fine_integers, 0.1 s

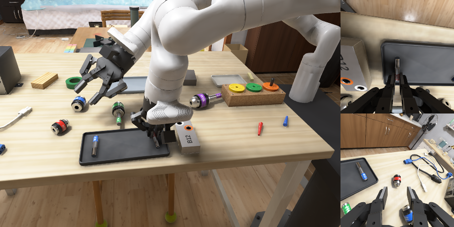R 891 44 94, 63 54 -56, 78 -45 44, 42. L 715 122 32, 12 -32 -94, 97 26 3, 9. Camera 707 609 413, -5 -83 -56, -100 3 5
89073,4350,9378,-21850,-15993,-14428,4246,71520,12184,3162,17292,22433,-2699,870

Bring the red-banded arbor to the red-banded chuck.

91379,5516,7729,-21409,-16344,-15218,4246,71556,12219,3065,17297,22429,-2702,31
